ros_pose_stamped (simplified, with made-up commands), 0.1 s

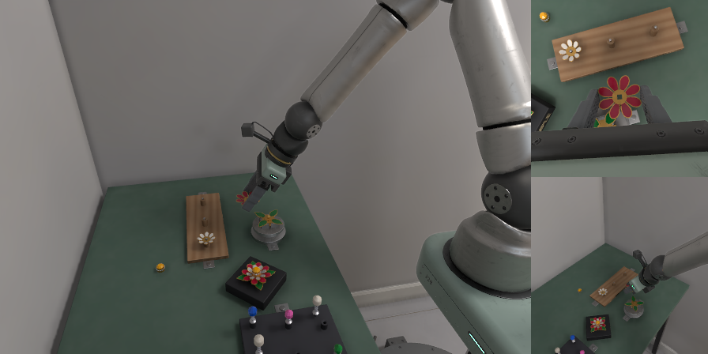R 453 -280 83, 51 -10 -85, -19 -98 1, 54. Camera 550 404 566, -17 -83 -53, -98 19 0
pose: {position: {x: 0.4534, y: -0.2804, z: 0.0827}, orientation: {x: 0.959, y: -0.090, z: 0.268, w: 0.029}}
gripper: {position: 0.0536}

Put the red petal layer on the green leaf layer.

pose: {position: {x: 0.4243, y: -0.2551, z: 0.0773}, orientation: {x: 0.962, y: -0.041, z: 0.270, w: 0.010}}
gripper: {position: 0.0499}
